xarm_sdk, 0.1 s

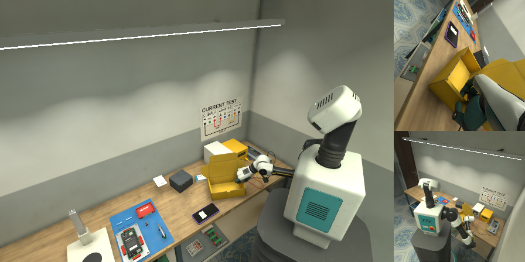R 365 -331 48, 24 -24 -94, 72 69 0, 0, tips 18 36 106, 18 56 108, 6 45 62, -10 42 56, -22 42 51. Base. Camera 57 614 999, 49 -72 -50, -84 -54 -4
arm.set_servo_cartesian([364.9, -331.4, 47.9, 179.9, 19.9, 134.0])
arm.set_gripper_position(0)
arm.move_thumb(18.0, 35.7, 106.2)
arm.move_index(18.5, 56.0, 108.4)
arm.move_middle(6.3, 45.3, 62.4)
arm.move_ring(-10.4, 42.2, 55.9)
arm.move_little(-22.0, 41.8, 50.9)
base.move(0.0, 0.0, 0.0)

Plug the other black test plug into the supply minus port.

arm.set_servo_cartesian([349.1, -341.3, 45.3, 179.8, 19.8, 136.0])
arm.set_gripper_position(4)
arm.move_thumb(18.8, 47.8, 100.0)
arm.move_index(21.4, 44.1, 101.0)
arm.move_middle(6.3, 44.9, 62.7)
arm.move_ring(-10.1, 42.0, 55.9)
arm.move_little(-21.4, 41.3, 51.2)
